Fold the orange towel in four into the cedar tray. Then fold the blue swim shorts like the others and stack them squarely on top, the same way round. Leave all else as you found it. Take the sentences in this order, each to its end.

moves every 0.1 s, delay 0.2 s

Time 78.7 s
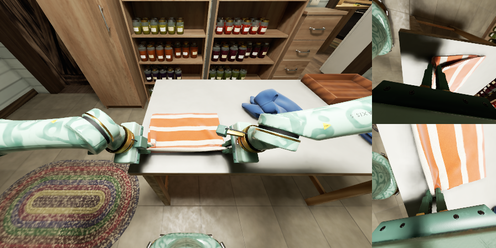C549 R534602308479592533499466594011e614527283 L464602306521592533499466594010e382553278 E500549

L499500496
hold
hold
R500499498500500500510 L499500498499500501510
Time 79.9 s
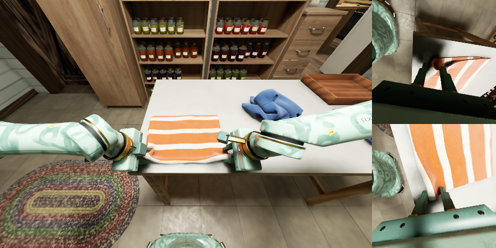C549 R534603303479593530498469595032e614527283 L464603301520593530499470595032e382553277 E500549

hold
R502493500496500500503 L497493499497500500503
R505486499492500500509 L494486499493500500509
R507479499489501500500 L492479499489499500500
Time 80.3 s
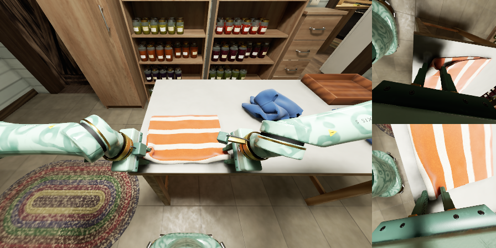C549 R534603302479593529498470595033e614527283 L464603301520593530499470595032e382553277 E500549

R507477500487503500507 L493477499487497500507
R504477502489509500500 L496478499489492500500
R502481504493514499506 L499481500493488501506
R501483507495517498500e493487503 L500483500496486501500e504490506
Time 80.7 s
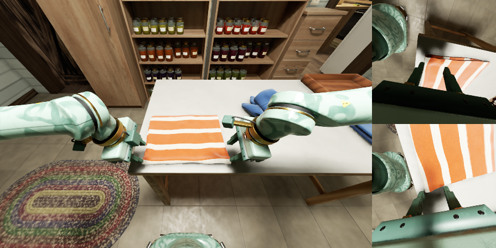C549 R537595303480597515502485599048e617523279 L461595301520597516495485599048e380546277 E500549

R500484511496517499507 L500484501496485501506e505482506
R500485515496517499500 L500485501496484502500e506479507
R501486518497517498506 L501486501496484502507
R501487522497517498500 L501487502496485501500
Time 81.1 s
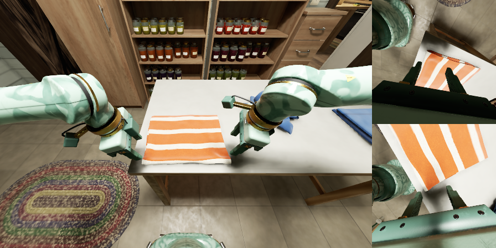C549 R537588306484598512525492596061e615518280 L461588301516598513474492596060e382539279 E500549

R500489524496517499506 L500489502496485501506
R500491529496518499500 L500491502497485502500
R500492531496517499505 L501492503497485502505
R500494530497515498500 L501495503496487501500
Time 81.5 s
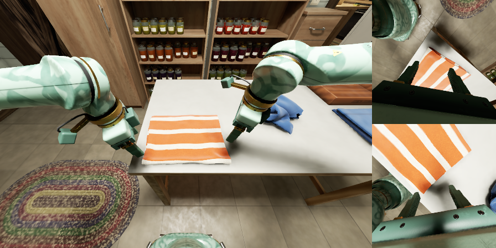C549 R538583316489599509549497587073e610515283 L461583302512599510453496588073e385532282 E500549

R500496527498513498500 L501496503497488500500
R499498522499510499500 L500498501498491500500
R500499515499507500500 L501499501499494501500
R500499508500504500500 L501499500499497501500
